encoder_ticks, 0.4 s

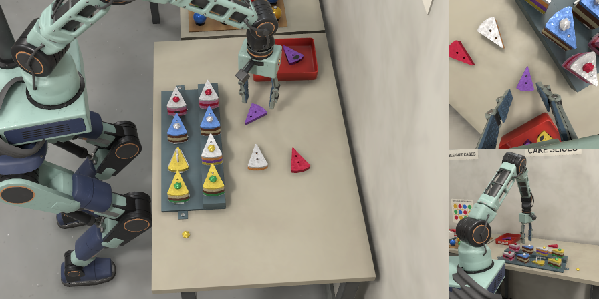R joints 33 37 27 95 -20 53 -58, 542 -117 65, 1 1 -100, -87 50 -1, 61. Torso joints 222. Base. Camera 248 -1153 1365, 11 56 -82, 98 -21 -2
2423,2464,2361,3129,1824,2649,1383,61,222,0,0,2048

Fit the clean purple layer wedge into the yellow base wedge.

2418,2469,2357,3128,1818,2648,1383,61,222,0,0,2048
